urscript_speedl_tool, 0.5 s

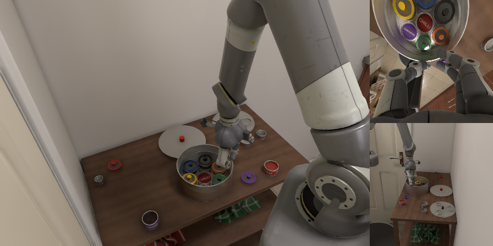R 124 735 668, 6 100 -1, 53 -3 84, 22, tips 0 -23 175, 30 19 177, 0 22 178, -30 117 163. Base. Camera 870, -3 64 76, 100 4 0

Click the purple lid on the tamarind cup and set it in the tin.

speedl(in_tool([-0.096, 0.104, 0.118, 0.02, 0.00, -0.32]), a=5)
rq_move(219)
set_thumb([0.000, 0.000, 0.000])
set_index([0.000, 0.000, 0.000])
set_middle([0.000, 0.000, 0.000])
set_ring([0.000, 0.003, -0.004])
set_base([0.000, 0.000, 0.000])
